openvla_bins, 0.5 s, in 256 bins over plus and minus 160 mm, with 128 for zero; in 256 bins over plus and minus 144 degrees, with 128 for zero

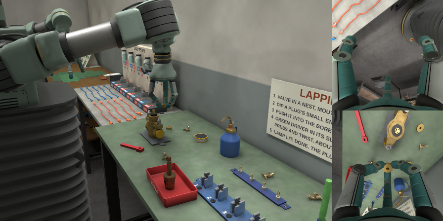R -8 -25 1013, 3 95 32, 93 -14 33, 18, tips 0 -17 146, 15 9 146, -15 9 146. L -456 -176 1309, 2 95 32, 43 28 -86, 142, tips 0 82 147, 71 -41 147, -71 -41 147. Base. Camera 468, -3 -95 -32

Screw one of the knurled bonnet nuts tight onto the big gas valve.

121 149 144 128 113 123 5 128 128 128 128 128 128 128 128 128 128 128 128 128 128 128 255 128 128 128 128 128 128 128 128 128 128 128 128
